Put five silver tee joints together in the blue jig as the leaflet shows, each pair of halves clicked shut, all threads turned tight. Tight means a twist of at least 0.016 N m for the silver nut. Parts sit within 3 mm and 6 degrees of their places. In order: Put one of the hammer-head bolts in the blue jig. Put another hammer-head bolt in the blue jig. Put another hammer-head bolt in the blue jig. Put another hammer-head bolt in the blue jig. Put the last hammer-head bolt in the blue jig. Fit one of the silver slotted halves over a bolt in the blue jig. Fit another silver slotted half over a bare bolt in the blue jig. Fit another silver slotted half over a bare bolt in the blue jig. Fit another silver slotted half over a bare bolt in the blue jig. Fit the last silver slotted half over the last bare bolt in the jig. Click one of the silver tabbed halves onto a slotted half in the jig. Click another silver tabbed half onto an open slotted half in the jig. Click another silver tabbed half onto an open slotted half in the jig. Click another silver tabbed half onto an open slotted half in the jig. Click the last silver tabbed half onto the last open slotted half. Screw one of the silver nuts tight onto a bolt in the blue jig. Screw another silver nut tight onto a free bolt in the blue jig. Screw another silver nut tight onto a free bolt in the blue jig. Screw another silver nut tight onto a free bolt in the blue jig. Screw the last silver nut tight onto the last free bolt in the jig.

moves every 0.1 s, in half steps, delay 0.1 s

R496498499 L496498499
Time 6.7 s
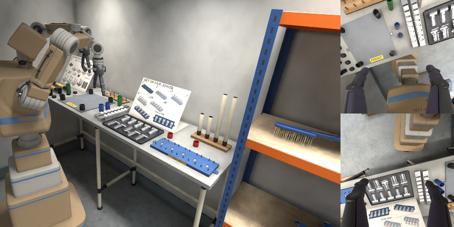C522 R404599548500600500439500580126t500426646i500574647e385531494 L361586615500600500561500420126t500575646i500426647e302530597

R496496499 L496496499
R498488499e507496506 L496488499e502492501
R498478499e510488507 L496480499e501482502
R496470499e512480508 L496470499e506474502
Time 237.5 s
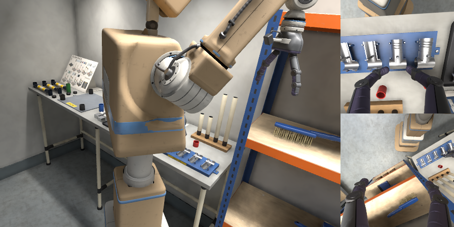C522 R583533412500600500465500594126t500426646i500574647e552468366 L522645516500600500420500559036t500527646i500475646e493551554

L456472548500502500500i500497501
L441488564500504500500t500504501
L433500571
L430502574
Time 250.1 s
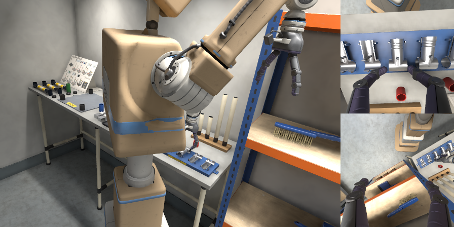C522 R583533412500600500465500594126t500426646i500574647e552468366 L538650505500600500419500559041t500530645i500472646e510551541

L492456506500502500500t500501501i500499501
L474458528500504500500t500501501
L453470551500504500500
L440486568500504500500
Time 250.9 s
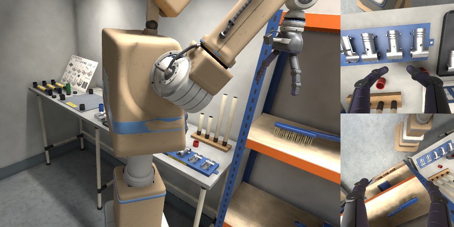C522 R583533412500600500465500594126t500426646i500574647e552468366 L520642526500600500422500562041t500529646i500472647e486543559

L428500573
L428500573500496500500
L430500572
L430498572
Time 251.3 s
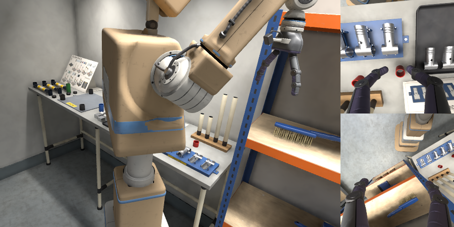C522 R583533412500600500465500594126t500426646i500574647e552468366 L505643543501600499420501560041t500529646i500472647e465539564

L430496572502498501500
L428494571
L426494571
L429502568500500500500
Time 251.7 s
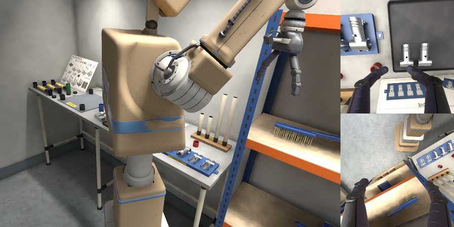C522 R583533412500600500465500594126t500426646i500574647e552468366 L490642559500600500420500559041t500529646i500472647e448535563

L432514564
L449528548
L470536527
L487532511
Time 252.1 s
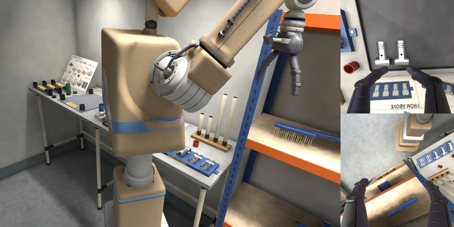C522 R583533412500600500465500594126t500426646i500574647e552468366 L478647571500600500420500560041t500529646i500472647e444535562

L496520501
L499508496
hold
hold
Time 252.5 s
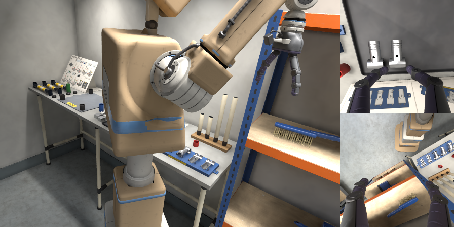C522 R583533412500600500465500594126t500426646i500574647e552468366 L477652572500600500420500560041t500529646i500472647e446536562

hold
L500506500
L499516502500498500500
L500522500
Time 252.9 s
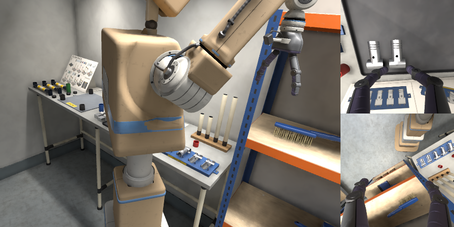C522 R583533412500600500465500594126t500426646i500574647e552468366 L477653573500600500420500559041t500529646i500472647e447537562

L498522499
L499514498
L499506498
hold
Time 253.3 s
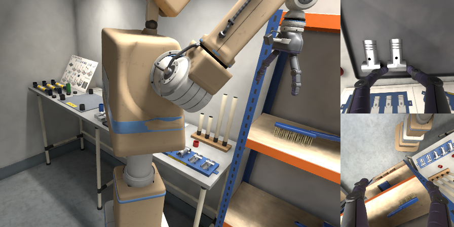C522 R583533412500600500465500594126t500426646i500574647e552468366 L477657573500600500419500559041t500529646i500472647e450540563

L499498498
hold
hold
Lt500494500
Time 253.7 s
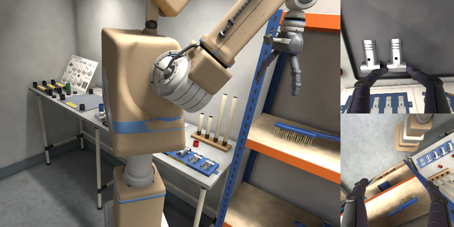C522 R583533412500600500465500594126t500426646i500574647e552468366 L477658573500600500419500559041t500529646i500472647e450540563

hold
Lt500494500
Lt500495498i500510498
Lt500495498
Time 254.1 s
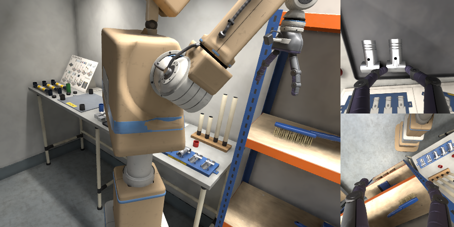C522 R583533412500600500465500594126t500426646i500574647e552468366 L477658573500600500419500559038t500525647i500470647e450540563

Lt500494498i500511498
L499496498t500494498i500511497
L499494498t500493498i500512497
Lt500494498i500511497
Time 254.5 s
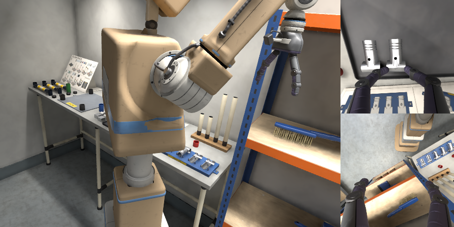C522 R583533412500600500465500594126t500426646i500574647e552468366 L477657573500600500419500559028t500522645i500477646e449539563

Lt500493498i500512497
Lt500492497i500513496
Lt500491497i500514496
Lt500490497i500516495
L499490498t500489496i500517494
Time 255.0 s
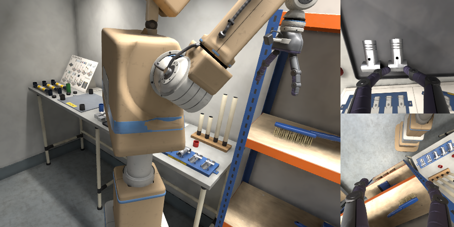C522 R583533412500600500465500594126t500426646i500574647e552468366 L477657573500600500419500559028t500522645i500477646e449539563

L499478498
L501460496t500487495i500519493
L499444496t500486495i500520492
L510432486t500485495i500522492
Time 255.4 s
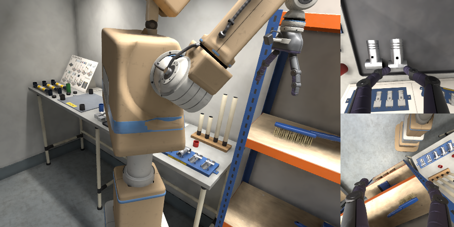C522 R583533412500600500465500594126t500426646i500574647e552468366 L477650573500600500419500559028t500522645i500477646e445536562

L530428467
L549442449
L563468437499502502500
L572490427e564512516
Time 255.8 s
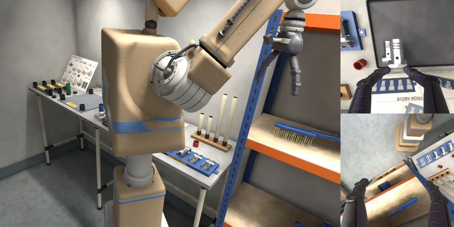C522 R583533412500600500465500594126t500426646i500574647e552468366 L487639563500600500420500559028t500522646i500477646e445534562

L573500425e582514512
L572500427
L569500424500498500500
L571498422
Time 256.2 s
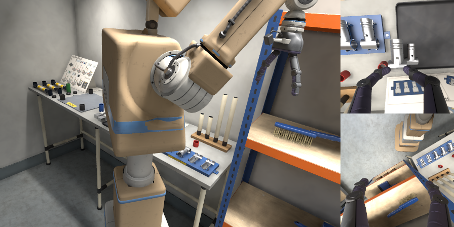C522 R583533412500600500465500594126t500426646i500574647e552468366 L502639548500600500419500559028t500522646i500477646e463537564

L571494422500498500500
L571492424
L569494424498498499500e599510473
L569494424
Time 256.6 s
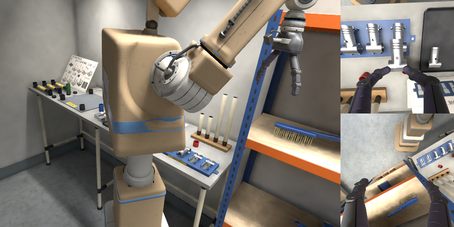C522 R583533412500600500465500594126t500426646i500574647e552468366 L518639531500600500418500558028t500522646i500477646e484541560

L569492424
L569492424
L571492422501502498500
L569492422
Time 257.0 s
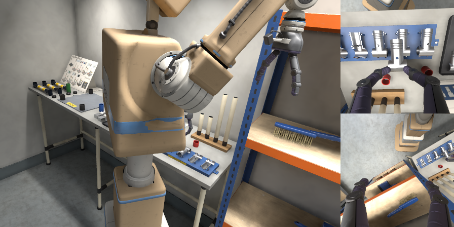C522 R583533412500600500465500594126t500426646i500574647e552468366 L534638515500600500419500558028t500522646i500477646e503543550

L567490423
L564494426
L563502430e563502428
L549516443500502500500
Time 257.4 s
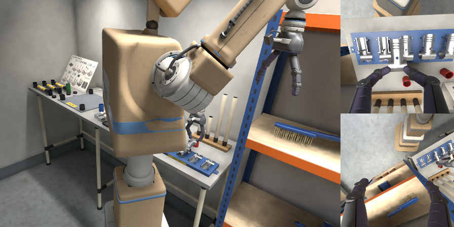C522 R583533412500600500465500594126t500426646i500574647e552468366 L548638499500600500419500558028t500522646i500477646e518544535

L528532466
L510536486
L501528496
L498514501
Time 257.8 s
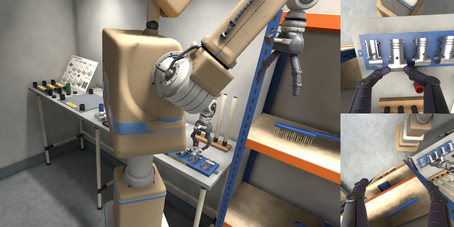C522 R583533412500600500465500594126t500426646i500574647e552468366 L553645495499600500419499559028t500522646i500477646e522549528

hold
L498498499501500498500
hold
hold
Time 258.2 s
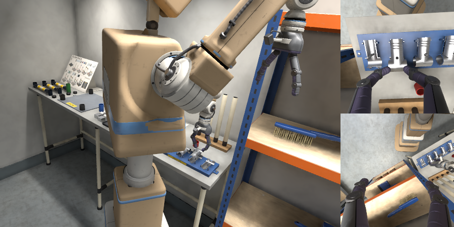C522 R583533412500600500465500594126t500426646i500574647e552468366 L553646495500600500419500559028t500522646i500477646e521549528

hold
hold
L496496501
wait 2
L498498499
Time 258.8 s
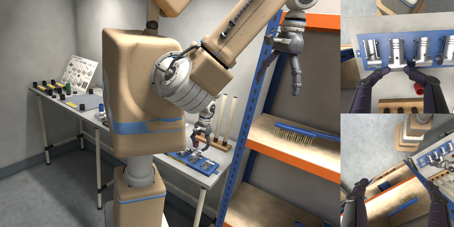C522 R583533412500600500465500594126t500426646i500574647e552468366 L552646495500600500419500559028t500522646i500477646e521549529

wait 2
L499498498500502500500
L499500496500506500500
L499502496
L499502498
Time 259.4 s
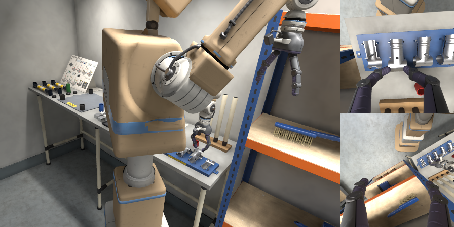C522 R583533412500600500465500594126t500426646i500574647e552468366 L553646495500600500421500561028t500522646i500477646e521550528

L498502499
L498502499
L498502499
L498502499
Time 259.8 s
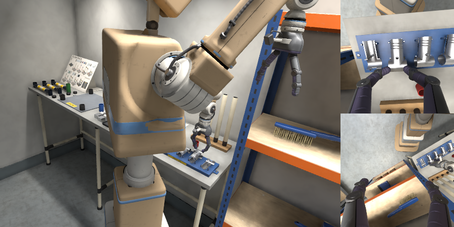C522 R583533412500600500465500594126t500426646i500574647e552468366 L553648494500600500421500561028t500522646i500477646e521550528

hold
L496500499
L496500499
L498500499
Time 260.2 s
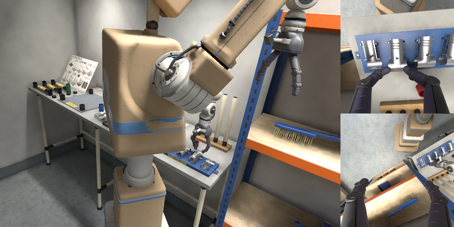C522 R583533412500600500465500594126t500426646i500574647e552468366 L553648494500600500421500561028t500522646i500477646e521551528

L498502499
L498504499
L498504499
L498504499
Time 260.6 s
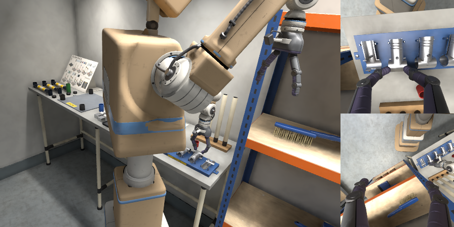C522 R583533412500600500465500594126t500426646i500574647e552468366 L553650494500600500421500561028t500522646i500477646e521551527

L498506499
L498506499
L498496499
hold
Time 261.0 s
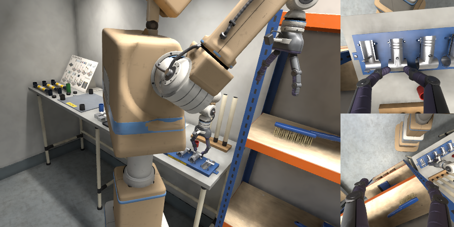C522 R583533412500600500465500594126t500426646i500574647e552468366 L553651495500600500421500561028t500522646i500477646e521552527

hold
hold
hold
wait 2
L496502499
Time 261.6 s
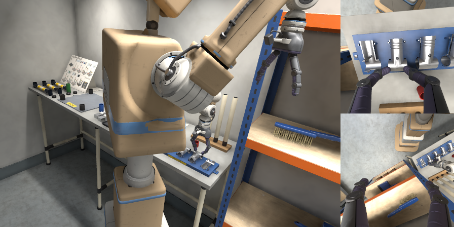C522 R583533412500600500465500594126t500426646i500574647e552468366 L553651495500600500421500561028t500522646i500477646e521552527

L496508499
L496512499
L496512499
L496514499
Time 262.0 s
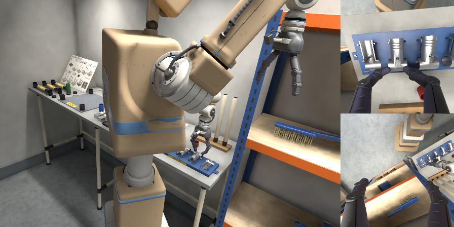C522 R583533412500600500465500594126t500426646i500574647e552468366 L553651495500600500421500561028t500522646i500478646e521552527

L496516499
hold
hold
hold
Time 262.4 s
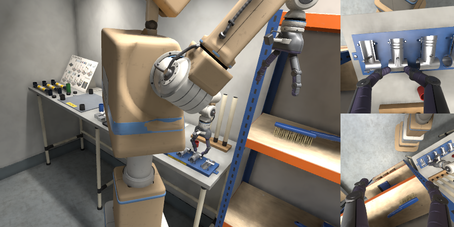C522 R583534411500600500465500594126t500426646i500574647e552469367 L553651494500600500421500561028t500523646i500478645e521553526

L494504500t500485495i500520493
L494494500t500493498i500510497
Lt500504500i500497500
L496494499t500510501i500490501
Lt500511501i500489501
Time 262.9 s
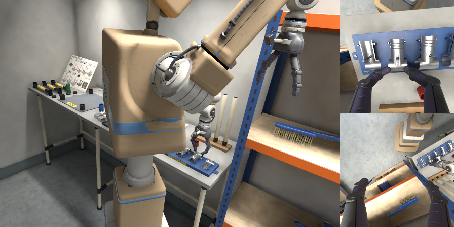C522 R584534412500600500465500594126t500426646i500574647e552468366 L553651495500600500421500561029t500524645i500478646e521552527

hold
L498496499t500502500i500497500
hold
hold
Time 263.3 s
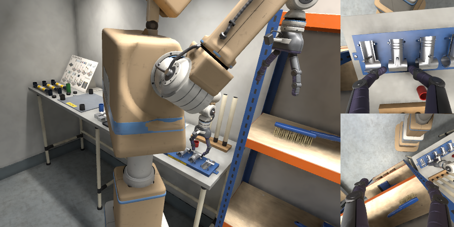C522 R583533412500600500465500594126t500426646i500574647e552468366 L553651494500600500421500561049t500533646i500468647e521552527

hold
L496492499t500499500
L496484499t500495499i500507499
L498466501t500496500i500504500
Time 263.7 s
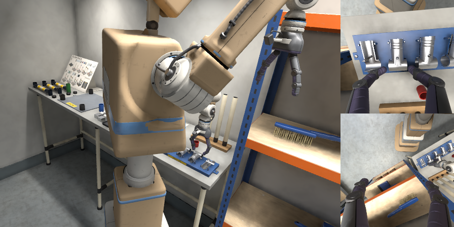C522 R583533412500600500465500594126t500426646i500574647e552468366 L553649494500600500421500561046t500531646i500469646e521551527

L492454506t500493498i500509498
L472458527t500499500i500501500
L450470555500502500500t500501500i500499500
L437488570i500497501
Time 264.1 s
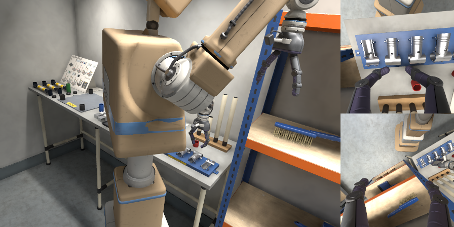C522 R584533411500600500465500594126t500426646i500574647e552468366 L547641501501600500421500562037t500527646i500474646e516547536

L431500576
L429502578e433488562
L427502577499498502500
L429500576499496502500
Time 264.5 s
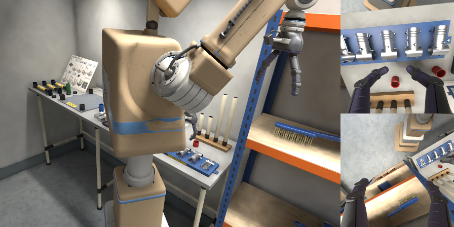C522 R583533412500600500465500594126t500426646i500574647e552468366 L532642518501600500421501561040t500529646i500472646e501545551

L429500578502494501500
L427498577502496501500
L426498573
L424498570
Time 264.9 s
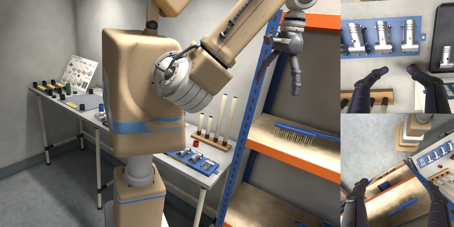C522 R583533412500600500465500594126t500426646i500574647e552468366 L517642535500600500419500559040t500529646i500472646e481542561

L424496572
L426494571500498500500
L426496571
L428504571
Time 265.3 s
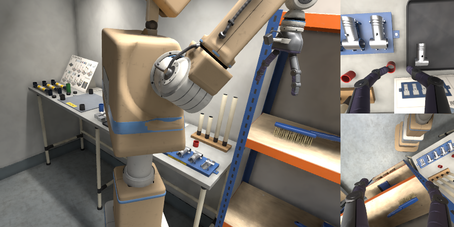C522 R583533412500600500465500594126t500426646i500574647e552468366 L501642551500600500419500559040t500529646i500472646e460538564

L434514567
L451528549
L469538529
L487532511
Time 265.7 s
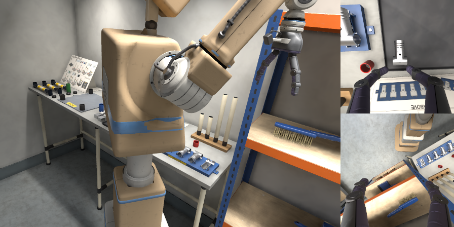C522 R583533412500600500465500594126t500426646i500574647e552469366 L490648563500600500419500559040t500529646i500472646e453538563

L495520503
L499508498
L497500497500500500500
hold
